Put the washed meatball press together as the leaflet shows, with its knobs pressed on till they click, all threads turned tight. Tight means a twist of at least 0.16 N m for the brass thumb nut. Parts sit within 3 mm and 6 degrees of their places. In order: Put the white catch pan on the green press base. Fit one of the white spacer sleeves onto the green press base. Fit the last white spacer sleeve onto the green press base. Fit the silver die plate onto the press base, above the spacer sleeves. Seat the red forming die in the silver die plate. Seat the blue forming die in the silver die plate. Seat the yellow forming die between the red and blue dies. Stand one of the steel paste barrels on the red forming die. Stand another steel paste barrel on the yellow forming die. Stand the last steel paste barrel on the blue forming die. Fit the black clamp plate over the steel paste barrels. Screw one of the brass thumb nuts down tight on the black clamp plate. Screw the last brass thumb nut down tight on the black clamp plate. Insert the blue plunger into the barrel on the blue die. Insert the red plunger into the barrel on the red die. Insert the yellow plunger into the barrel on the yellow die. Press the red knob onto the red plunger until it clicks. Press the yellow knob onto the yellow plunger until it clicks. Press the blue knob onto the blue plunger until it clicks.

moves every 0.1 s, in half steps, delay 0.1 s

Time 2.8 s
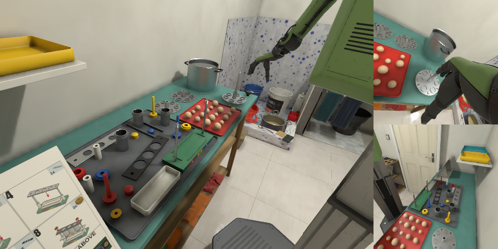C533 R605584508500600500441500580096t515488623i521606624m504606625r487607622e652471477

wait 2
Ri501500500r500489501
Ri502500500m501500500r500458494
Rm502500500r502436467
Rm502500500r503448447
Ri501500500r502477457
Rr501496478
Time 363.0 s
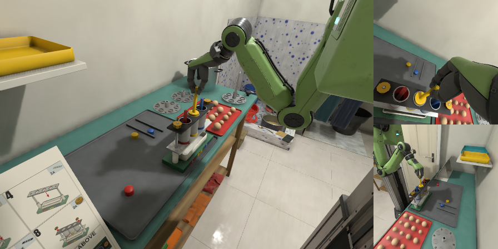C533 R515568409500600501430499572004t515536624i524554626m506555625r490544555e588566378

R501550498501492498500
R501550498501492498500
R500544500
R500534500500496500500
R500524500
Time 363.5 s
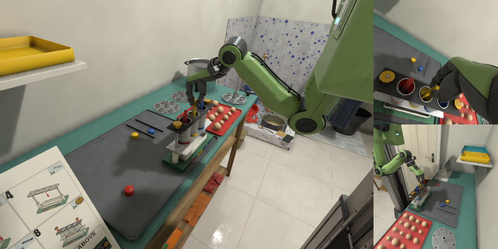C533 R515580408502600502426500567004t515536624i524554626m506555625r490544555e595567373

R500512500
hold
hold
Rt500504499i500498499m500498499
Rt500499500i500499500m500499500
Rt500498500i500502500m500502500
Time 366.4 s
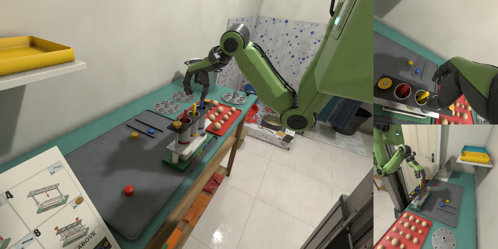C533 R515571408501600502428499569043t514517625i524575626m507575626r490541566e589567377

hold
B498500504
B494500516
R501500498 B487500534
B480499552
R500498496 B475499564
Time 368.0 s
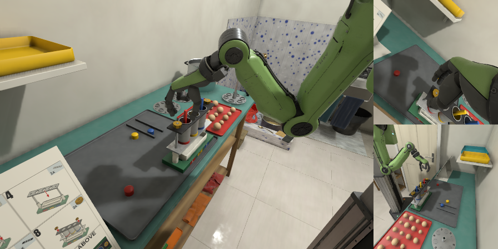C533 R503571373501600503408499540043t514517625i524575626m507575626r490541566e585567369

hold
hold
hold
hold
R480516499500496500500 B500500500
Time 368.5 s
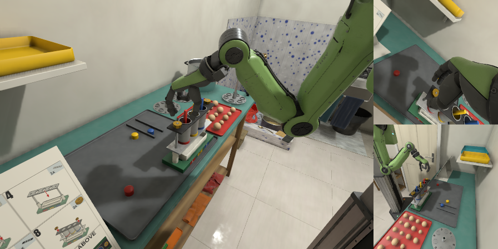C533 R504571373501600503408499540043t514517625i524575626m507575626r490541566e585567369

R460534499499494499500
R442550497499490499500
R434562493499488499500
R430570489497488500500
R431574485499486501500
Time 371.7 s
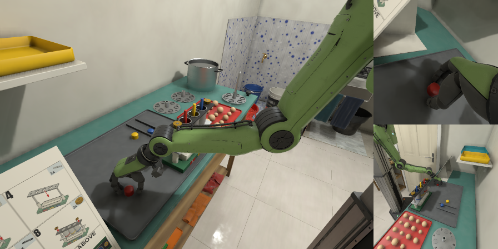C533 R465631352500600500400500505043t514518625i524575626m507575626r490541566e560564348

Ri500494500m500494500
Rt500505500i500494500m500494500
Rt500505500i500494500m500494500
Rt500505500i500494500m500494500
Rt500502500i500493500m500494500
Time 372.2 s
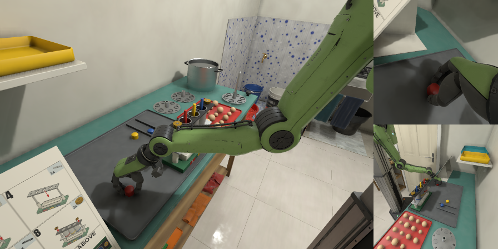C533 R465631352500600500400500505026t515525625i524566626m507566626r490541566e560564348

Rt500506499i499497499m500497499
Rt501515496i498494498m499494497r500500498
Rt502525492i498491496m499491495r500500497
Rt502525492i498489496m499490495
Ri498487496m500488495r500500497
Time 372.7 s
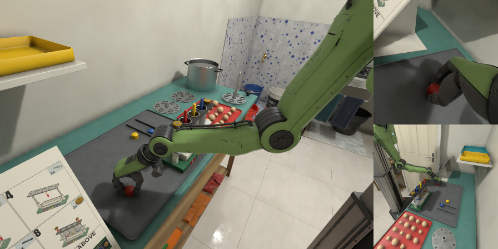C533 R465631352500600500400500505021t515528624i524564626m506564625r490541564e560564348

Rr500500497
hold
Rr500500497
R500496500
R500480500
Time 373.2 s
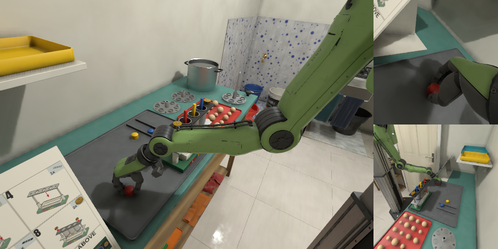C533 R465631352500600500400500505021t515528624i524564626m506564625r490541560e560564348

R500460500r500501497
R499436499
R500420503
R506410519500506497500r500501499
R517410542499514496500
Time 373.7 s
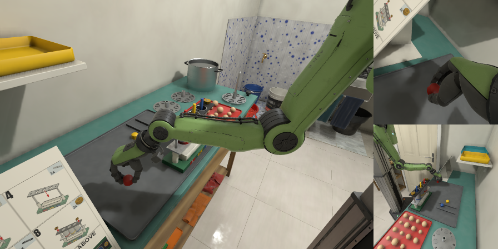C533 R465617353500600500400500505021t515528624i524564626m506564625r490542556e562565347

R529418563497522494500
R540430575499530493500
R547438582499534493500
R551440581499538493500
R554438575499538496500
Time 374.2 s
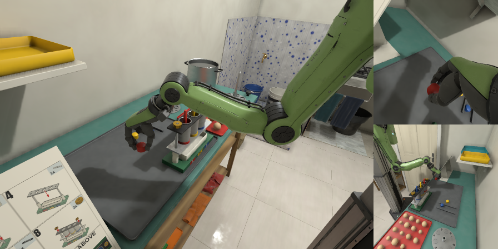C533 R475598370505600498404505529021t515528624i524564626m506564625r490542556e566566358

R556434571500538497500
R559432566501538499500
R562430560501540499500
R565430552503540500500
R565430546504538502500
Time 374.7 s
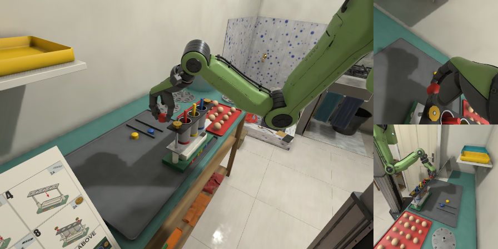C533 R490580387505600496420506560021t515528624i524564626m506564625r490542556e573564374

R565434540506536503500
R561444533506532503500
R550472524504524504500
R538504517503514503500
R521528508501502501500
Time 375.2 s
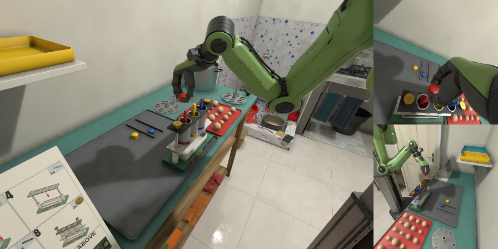C533 R504568395500600500439500580021t515528624i524564626m506564625r490542556e580559388

R508536503501494499500
R500526500
hold
hold
hold
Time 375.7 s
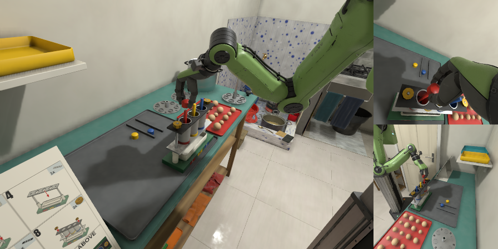C533 R506574396500600500438500578021t515528624i524564626m506564625r490542556e587559389

R500500500t501523493m500489496r500501500
R501504501501498504500
R503510500503494509500
R503512500503494509500
R503512500501494507500
R501512499500496506500
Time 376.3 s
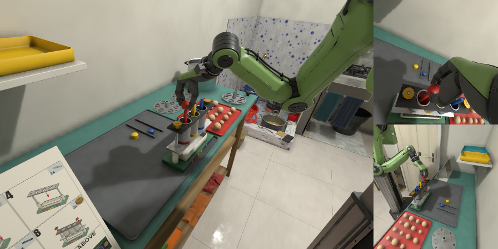C533 R506575396496600501436497577021t514528624i524564626m507564626r490543556e591558390

R500512497501496504500
R501512499501494504500
R501512499
R501512499
R499512499500498500500
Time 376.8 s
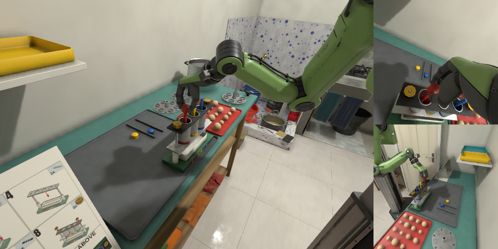C533 R507578396492600502433493574021t514528624i524564626m507564626r490543556e596558390

R500512500500496500500
R500508500
hold
hold
hold
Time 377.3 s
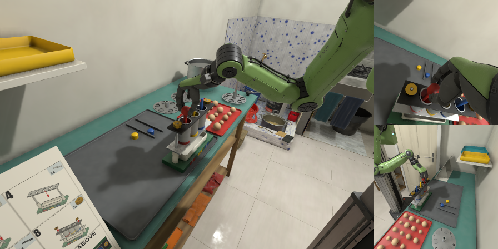C533 R507580396492600502431493572021t514528624i524564626m507564626r490543556e597558390

Rt503527491i498485495m499486494
Rt504535485i497481493m499482492
R500508500t505536484m499481491
R500512500500498500500t505537484i496480492m499481491
R500516500
R500520503500498500500i496479492
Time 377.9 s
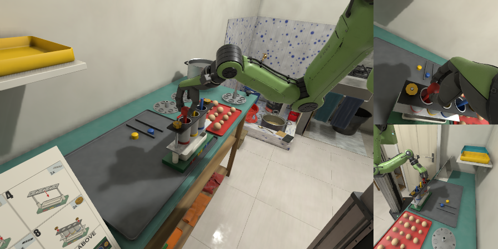C533 R506581396492600502431493572020t514529624i524563626m506564625r490543556e597558390

R500524503499498499500
R501528504500498497500
hold
R501526507
R501526507499500496500
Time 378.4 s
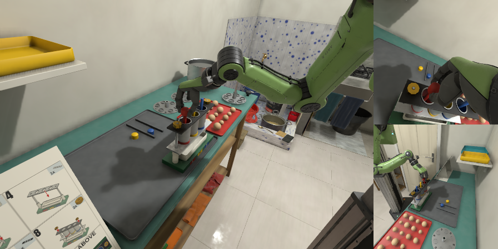C533 R506581395490600502429492570019t514529624i524563626m506564625r490543556e598558390

hold
R503524506t504528489i498485495m500486494
R501514504499500499500t501510498i499495499m500495499
R501502501500500500500t500499500i500501500m500501500
R499502501t500498500i499502500m500502500
R499500501t500497500i499503500m500503500
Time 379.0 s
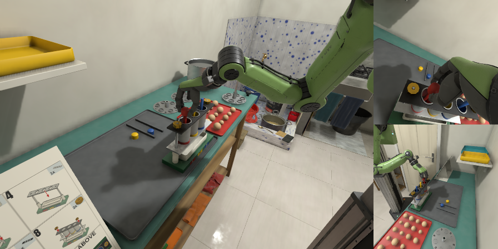C533 R506581395490599502429492570023t514527624i524565626m505565625r490543556e599558390

R500488500500504500500t500496500i500504500m500503500
R501472499500506500500t500490500i500511499m500511500r500498504
R500460500500510500500t501492500i500509499r500499505
R499454499500510500500i500506500m501506500r500499505
R499456499500510500500r500499505
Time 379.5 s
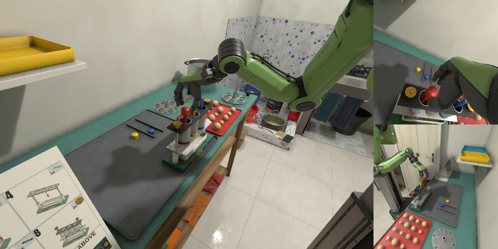C533 R506575395490600502433492573043t515518624i524576625m505576625r490542560e596558391

R500462500500508500500r500499505
R500478500r500499504
R500492500t500501500
hold
hold
hold
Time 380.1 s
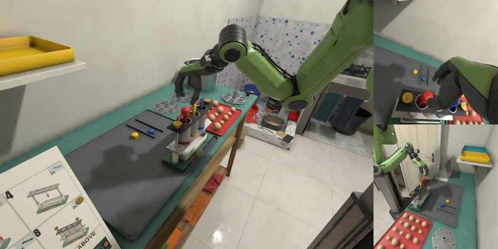C533 R506569395490599503436492576043t515518624i524576626m506576625r490541566e591557392

R500498500
R500490500e500490500
R500474500e501472501
R500460500e503458500
R501456499e503454500
R501464499e503462500
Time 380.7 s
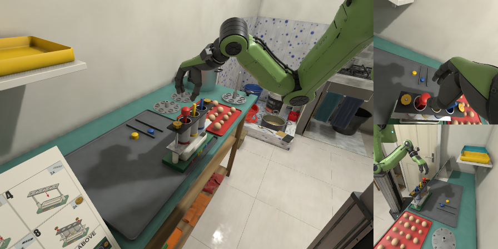C533 R506564395490599503436492576043t515518624i524576626m506576625r490541566e591553392

R500480500e501478501
hold
hold
hold
hold
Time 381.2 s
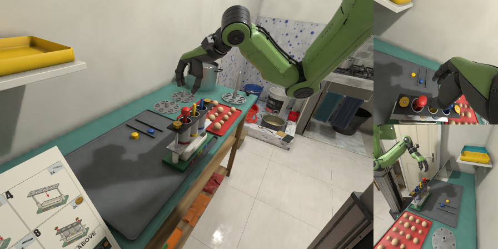C533 R506559395491600503436492576043t515518624i524576626m506576625r490541566e591547392

hold
B506500500
B520500500
R497500500 B536500500
B545500500
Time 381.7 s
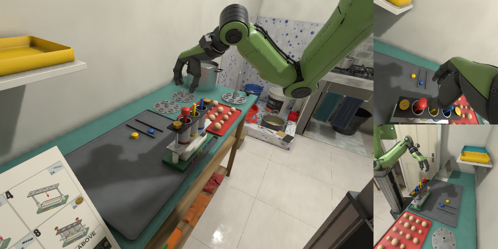C533 R503558396490599503436491576043t515518624i524576626m506576625r490541566e588547392

B542500500
B530500500
hold
hold
hold
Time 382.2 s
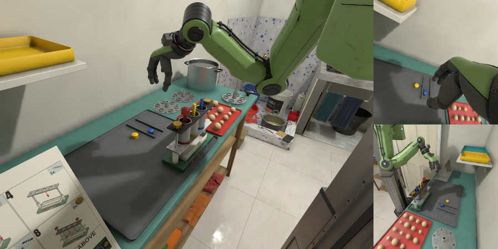C533 R485560398491600503436492576043t515518624i524576626m506576625r490541566e571547394

hold
hold
hold
hold
hold
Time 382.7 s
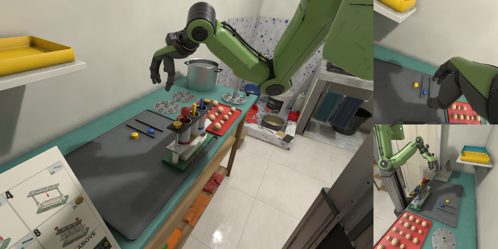C533 R486559398491600503436492576043t515518624i524576626m506576625r490541566e572547394

hold
hold
R478516512
R462530524
R448544535500498497500
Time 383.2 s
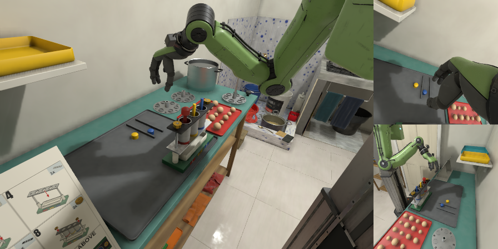C533 R485561399491600503436492576043t515518624i524576626m506576625r490541566e571547394

R442552540
R439562546500496497500
R439568549500496497500
R442572549500496497500
R446574548500496497500
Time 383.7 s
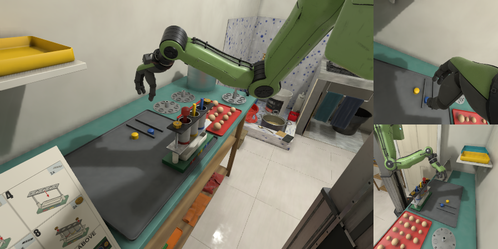C533 R468578411494600502434495575043t515518624i524576626m506576625r490541566e560549391

R452580545500496497500
R456584544500494497500
R460588540499494499500
R465590536499494499500
R474588530500494497500
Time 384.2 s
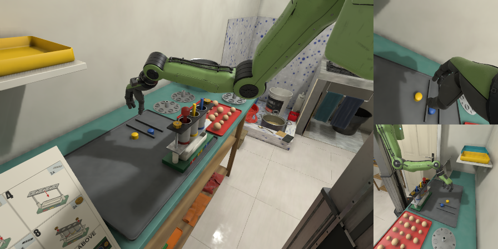C533 R457600421497600501430498571043t515518624i524576626m506576625r490541566e548548387

R482584522500492497500
R490574512499492499500
R493564507499494499500
R497552503499494499500
R500542500
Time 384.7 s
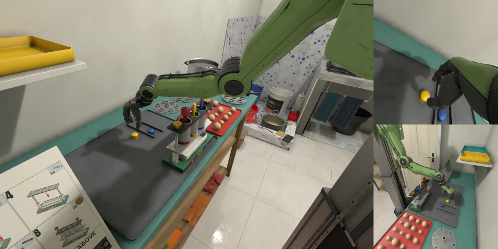C533 R454618424500600500426500567043t515518624i524576626m506576625r490541566e539546385

R503524500500496500500
hold
R500500500500500500500
R500498500
R500500500
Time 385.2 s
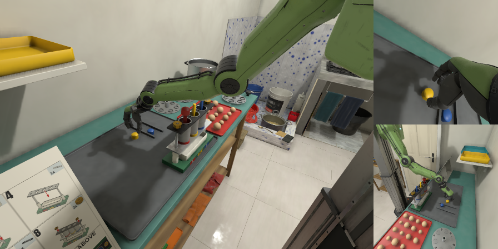C533 R454622424500600500425500566043t515518624i524576626m506576625r490541566e536545384

R500514500500498500500
R501526501
R500534500500496500500
R500534500500496500500
R499528499500496500500
